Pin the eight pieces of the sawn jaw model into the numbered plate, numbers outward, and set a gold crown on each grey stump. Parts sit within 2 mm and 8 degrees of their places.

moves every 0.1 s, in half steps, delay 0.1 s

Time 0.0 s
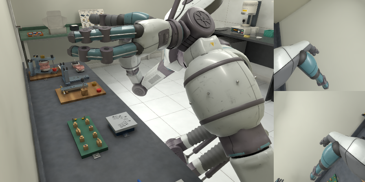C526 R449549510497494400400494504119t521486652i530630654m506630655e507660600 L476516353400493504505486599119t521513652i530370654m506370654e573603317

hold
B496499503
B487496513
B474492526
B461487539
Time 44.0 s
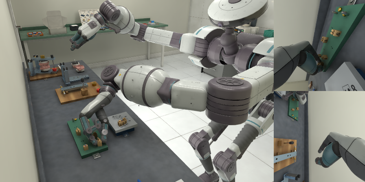C526 R422565513431570515471491405010t521537653i523580655m509555593e504569629 L464621402529570435587509548001t521458653i524427655m509445582e564570382

L504460505500502500500e504474498
L509452514500508500500e510470493
L522454531503514500500e518470486
L531458548500522500500
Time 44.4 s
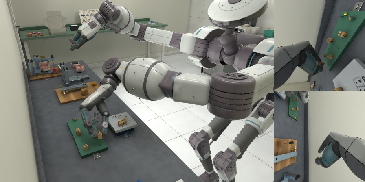C526 R422565513431570515471491405010t521537653i523580655m509555593e504569629 L466612403527571434589509545001t521458653i524427655m509445582e565566381

L542466564500530500500
L551476575500536500500
L556484579500538500500e532484474
L556492582500540500500e527488477
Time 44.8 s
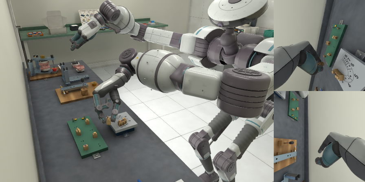C526 R422565513431570515471491405010t521537653i523580655m509555593e504569629 L474606416511571430596509525001t521458653i524427655m509445582e570561377

Re499502502 L553502577501538498500e523492482
L549520571501534498500
L536524556501528498500
L529542541501520498500
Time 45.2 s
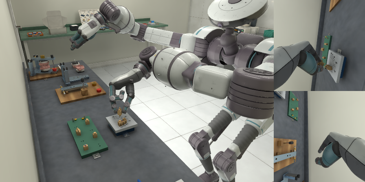C526 R422565513431570515471491405010t521537653i523580655m509555593e504569629 L483607431493570429600510499001t521458653i524427655m509445582e575560373

L516536522501512498500
L507522510
Lt502494499i501505499
hold
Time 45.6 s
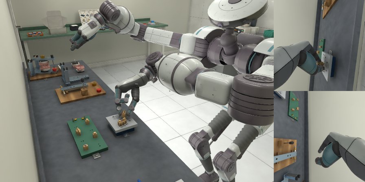C526 R422565513431570515471491405010t521537653i523580655m509555593e504569629 L486613436488571430599509492002t521458653i524427655m509445582e576564372

hold
L504500491500498500500
L509502482e514492491
L510502480500498500500e516494489
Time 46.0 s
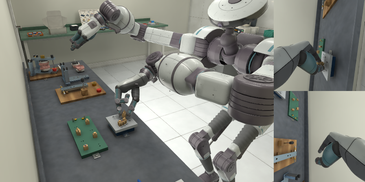C526 R422565513431570515471491405010t521537653i523580655m509555593e504569629 L487613435489571430599509493002t522458653i524427655m509445582e576564371

L508502486500498500500
hold
L500504497
L498506499
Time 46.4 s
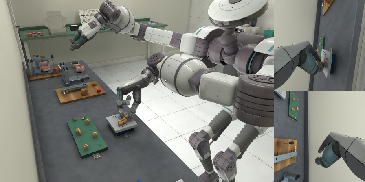C526 R422565513431570515471491405010t521537653i523580655m509555593e504569629 L488613432489571430599509493002t522458653i524427655m509445582e578563370

L500510500
hold
hold
hold
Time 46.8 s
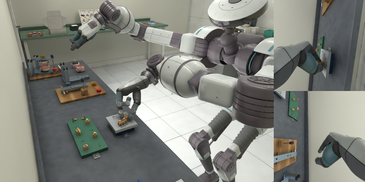C526 R422565513431570515471491405010t521537653i523580655m509555593e504569629 L488615432489571430599508494002t522458653i524427655m509445582e578564370

L500502500t501496499i500504499
L500506500t500499500i500501500
Lt500501500i500499500
L498504499
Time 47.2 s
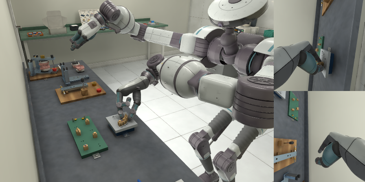C526 R422565513431570515471491405010t521537653i523580655m509555593e504569629 L488615432489571430599508494003t522459654i524426656m509445582e578565370

L500502500t500501500i500499500
L500502500t500501500i500499500
Lt501503500i500497500
L500498500t500505500i499494500m500500503
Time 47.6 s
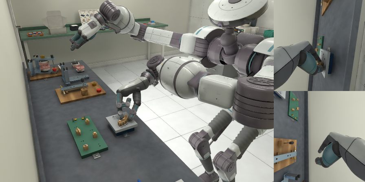C526 R422565513431570515471491405010t521537653i523580655m509555593e504569629 L488616432489571430599509494005t522460654i524425656m509445582e578565370

L500486500m500499504
R501502496498500499500 L501474498t499502499i499497499m500499505
R507506478497502490500 L503468492m500499504
R513512455497502480500 L505472484t500499500
